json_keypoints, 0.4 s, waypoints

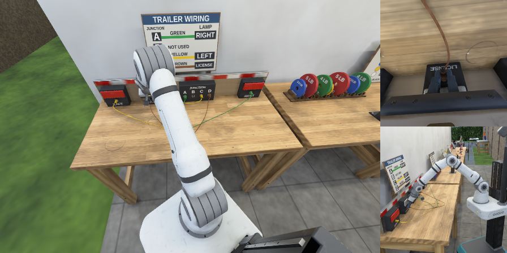R 747 -153 59, 41 -24 -88, 51 86 0, 13. Base. Head -37 49. Camera -16 105 656, 53 -39 -75, -60 -80 0
{"arm": {"points": [697.9, -123.7, 164.5, 738.9, -167.2, 59.1, 756.1, -138.4, 59.2]}, "base": [0.0, 0.0, 0.000], "head": [-0.638, 0.850]}

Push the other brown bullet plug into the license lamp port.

{"arm": {"points": [693.6, -121.0, 162.8, 739.9, -159.6, 58.5, 750.3, -142.3, 58.7]}, "base": [0.1, 0.0, 0.000]}
